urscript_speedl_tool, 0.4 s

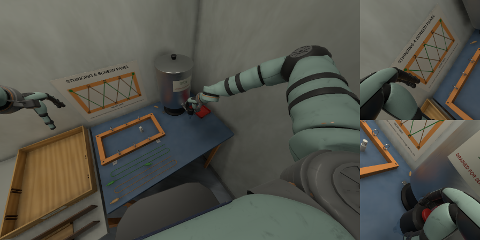R 73 520 485, 1 100 -1, -64 1 77, 41, tips 12 13 105, 20 66 106, 4 67 106. L -412 315 265, 0 100 0, 30 0 -95, 81, tips 13 10 103, 18 -89 104, 3 -90 105. Head -17 49. Camera 672, 1 78 62, 100 -2 0

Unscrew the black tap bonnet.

speedl(in_tool([-0.005, 0.002, -0.001, -0.01, 0.00, 1.97]), a=5) # right
rq_move(94) # right
set_thumb([0.004, -0.010, 0.000]) # right
set_index([-0.001, 0.012, 0.000]) # right
set_middle([0.003, 0.009, 0.000]) # right
speedl(in_tool([0.002, 0.000, -0.001, 0.00, 0.00, 0.00]), a=5) # left
rq_move(0) # left
set_thumb([0.000, 0.000, 0.000]) # left
set_index([0.000, 0.000, 0.000]) # left
set_middle([0.000, 0.000, 0.000]) # left
set_head([0.00, 0.00])
